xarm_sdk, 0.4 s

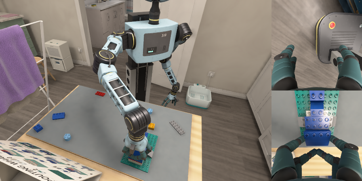R 597 -371 906, 0 0 -100, 71 70 0, 56, tips 19 -35 130, 19 38 131, -19 5 123, -19 -6 124. L 59 268 469, 0 -18 -98, 0 -98 18, 112, tips 19 66 131, 19 -66 131, -19 -66 131, -19 66 131. Base. Camera 876 -520 1499, -70 35 -62, 43 90 3
right.set_servo_cartesian([596.8, -370.8, 905.6, 179.9, -0.1, 134.6])
right.set_gripper_position(428)
right.move_thumb(18.6, -34.6, 130.3)
right.move_index(18.6, 37.9, 131.0)
right.move_middle(-18.6, 5.0, 123.4)
right.move_ring(-18.6, -5.5, 123.8)
left.set_servo_cartesian([58.8, 268.0, 468.8, 169.9, 0.1, 0.1])
left.set_gripper_position(850)
left.move_thumb(18.6, 66.1, 131.1)
left.move_index(18.6, -66.1, 131.1)
left.move_middle(-18.6, -66.1, 131.1)
left.move_ring(-18.6, 66.1, 131.1)
base.move(0.0, 0.0, 0.0)

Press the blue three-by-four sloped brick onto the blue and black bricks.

right.set_servo_cartesian([596.8, -370.7, 903.1, 180.0, -0.1, 134.7])
right.set_gripper_position(407)
right.move_thumb(18.6, -36.2, 130.3)
right.move_index(18.6, 38.5, 131.0)
right.move_middle(-18.6, 6.6, 123.5)
right.move_ring(-18.6, -6.1, 123.9)
left.set_servo_cartesian([58.9, 268.0, 468.7, 169.8, 0.2, 0.1])
left.move_index(18.6, -66.1, 131.0)
left.move_middle(-18.6, -66.1, 131.0)
left.move_ring(-18.6, 66.1, 131.0)
